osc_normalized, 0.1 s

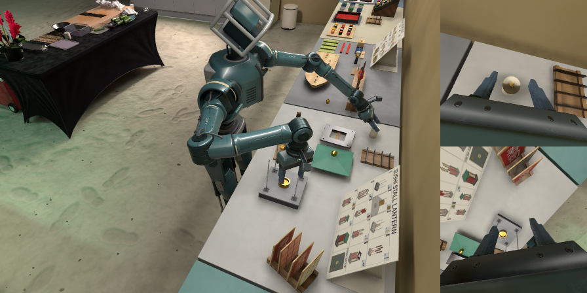R 400 -388 324, 0 0 -100, -70 -71 0, 66. L 704 397 80, 71 0 -71, 0 -100 1, 66. Base. Camera 492 -1108 1086, -34 67 -66, 91 42 -4

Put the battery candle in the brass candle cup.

[0.000, 0.000, 0.000, 0.000, 0.000, 0.000, -0.20, -0.001, 0.003, -0.057, -0.001, 0.001, -0.014, -0.21, 0.000, 0.000, 0.000]
